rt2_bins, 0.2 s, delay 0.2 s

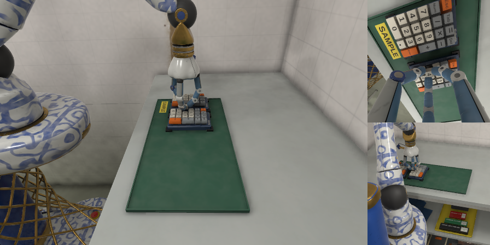R 531 99 60, 0 -1 -100, 70 -71 1, 15, tips 0 -16 147, 13 7 146, -13 7 147. Base. Camera 554 -497 372, -4 84 -54, 100 3 -3

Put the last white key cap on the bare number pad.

0 128 128 128 128 128 128 255 128 128 128 128 128 128 128 128 128 128 128 128
